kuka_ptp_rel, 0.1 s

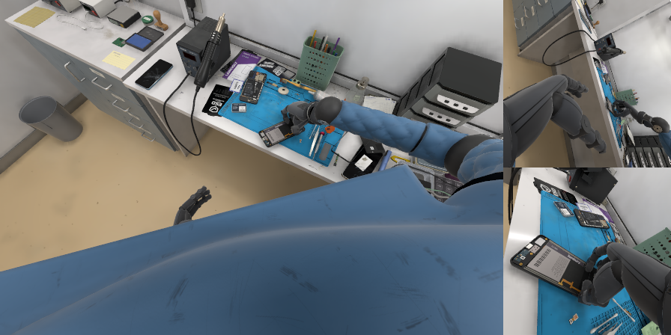R joints 27 48 -52 101 22 -51 46, 486 -271 758, 0 0 -100, 99 13 0, 8, tips 18 30 105, 26 64 105, 6 44 74, -13 41 65. L joints -21 33 -40 100 20 21 99, 266 69 787, 24 -97 8, -91 -19 37, 96, tips 17 13 122, 29 -106 123, 6 -107 125, -18 -107 121. Torso joints 390. Head -15 66. Camera 104 -16 1370, 39 -10 -91, -26 -97 0

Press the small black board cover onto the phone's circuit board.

R: PTP_REL {A1 -0.19, A2 0.00, A3 0.01, A4 -0.03, A5 -0.18, A6 0.14, A7 0.09}
R: GRIP(1.0)
R: SET_thumb({thumb_x -2.4, thumb_y -23.2, thumb_z 10.0})
R: SET_index({index_x 1.5, index_y 20.4, index_z 12.2})
R: SET_middle({middle_x 0.0, middle_y 0.0, middle_z 2.6})
R: SET_ring({ring_x 0.0, ring_y -1.0, ring_z 2.6})
